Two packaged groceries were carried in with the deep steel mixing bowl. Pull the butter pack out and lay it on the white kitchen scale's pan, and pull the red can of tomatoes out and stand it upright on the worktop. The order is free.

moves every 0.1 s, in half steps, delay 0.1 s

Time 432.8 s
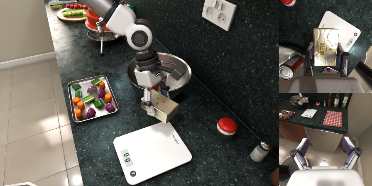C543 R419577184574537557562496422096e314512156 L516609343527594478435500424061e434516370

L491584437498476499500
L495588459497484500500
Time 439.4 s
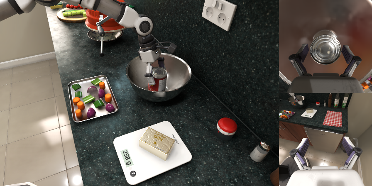C543 R419577184574536557562496422096e313512156 L520624400531594483453500412096e433538397

hold
L496498499
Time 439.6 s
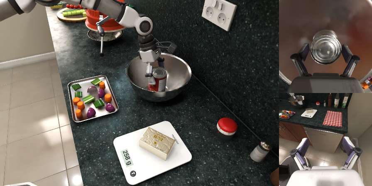C543 R419577184574536557562496422096e314512156 L520623400531594483453500412084e433538397

hold
hold
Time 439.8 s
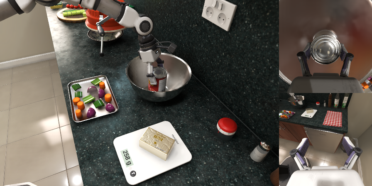C543 R419577184574536557562496422096e314512156 L520623400531594483453500412074e433538397

L496494499
L496478499500500500490
L497458498
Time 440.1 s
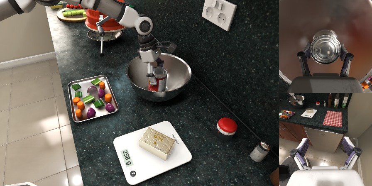C543 R419577184574537557562496422096e314512156 L520623400531594483453500412074e433538397

L497438498
L494434498
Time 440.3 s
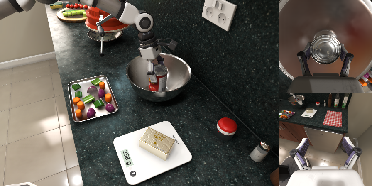C543 R419577184574537557562496422096e313512156 L520618400531594483453500412074e431535398

L496452499
L496476499
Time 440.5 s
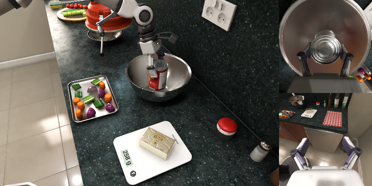C543 R419577184574537557562496422096e313512156 L520613400531594483453500412074e430534398

hold
hold
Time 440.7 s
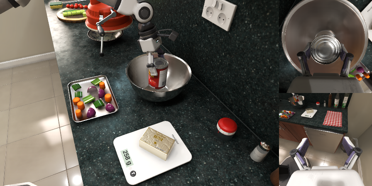C543 R418577184574536557562496422096e313512156 L520612400531594483453500412074e430533398

hold
L492456494
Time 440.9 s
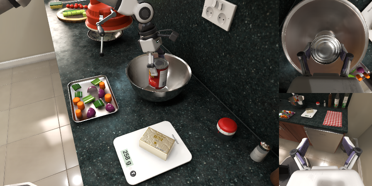C543 R419577184574537557562496422096e314512156 L520612400531594483453500412074e430533398

L487420488
L476396475500506497500
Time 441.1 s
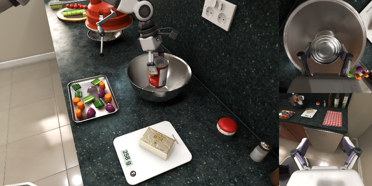C543 R419577184574537557562496422096e313512156 L520608400531594483453500412074e429532399

L461398462500510500500
L446410444500514500500
